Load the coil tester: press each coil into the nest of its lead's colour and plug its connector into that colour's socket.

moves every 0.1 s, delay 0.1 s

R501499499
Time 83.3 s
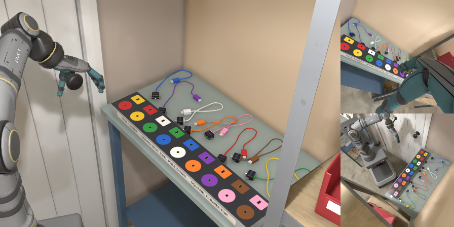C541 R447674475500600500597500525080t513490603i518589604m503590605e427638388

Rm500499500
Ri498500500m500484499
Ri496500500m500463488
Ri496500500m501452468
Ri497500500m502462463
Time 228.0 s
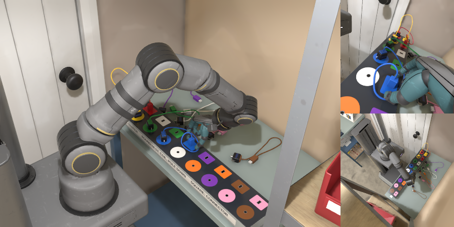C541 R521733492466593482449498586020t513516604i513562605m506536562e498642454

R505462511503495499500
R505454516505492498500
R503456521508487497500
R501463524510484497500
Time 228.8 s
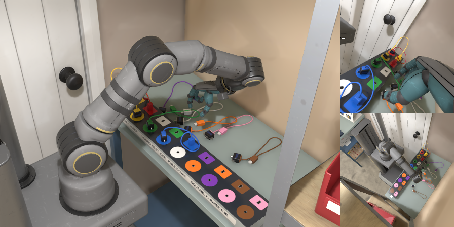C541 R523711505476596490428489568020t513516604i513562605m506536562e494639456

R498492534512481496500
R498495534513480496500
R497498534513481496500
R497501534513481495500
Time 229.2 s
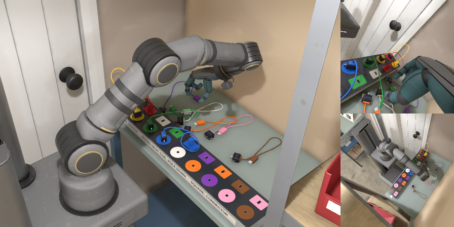C541 R522709517481598499414484548020t513516604i513562605m506536562e496643461

R497504534513481495500
R498507533513482494500
R498511531513482493500e500519522
R497514529513483493500e497518523
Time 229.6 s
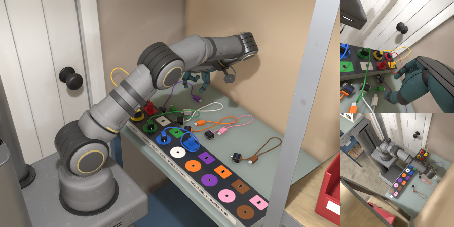C541 R521710528486599510405484526020t513516604i513562605m506536562e498650467

R497518527514483493500e495517523
R497521525514482493500e496518521
R497525522513481494500e497522521
R497528520511480495500e498528521
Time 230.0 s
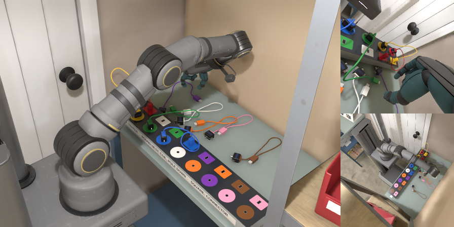C541 R520716538491597523401490504020t513516604i513562605m506536562e497656474

R495530516510480496500
R492531513509480497500
R484532505509480497500e493510513
R476532499508482497500
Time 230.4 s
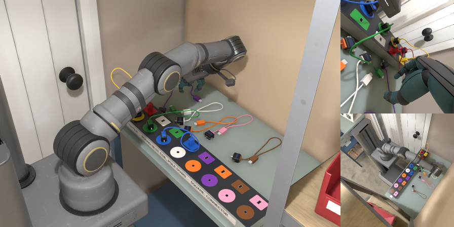C541 R518726544488594532402495480020t513516604i513562605m506536562e497665481

R471525492506487499500
R472516489503492500500
R481508491
R490503494
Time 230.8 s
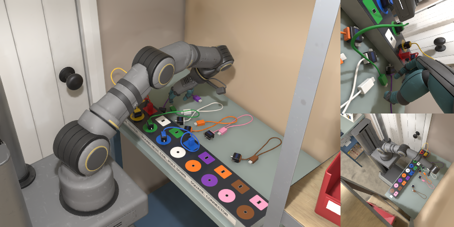C541 R509735542485592536406498465020t513516604i513562605m506536562e493662482

hold
hold
hold
R500500500i500499500
R499504499t500502500i500498500
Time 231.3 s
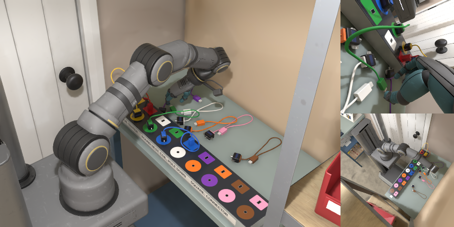C541 R508735541484592535406498465020t513516604i513562605m506536562e492659482

R498508499500501501500t500505500i500494499
R498513499t500501500i500498500
R498516499500502501500t500502500i500497500
R498516498t500510498i501490498m500500499
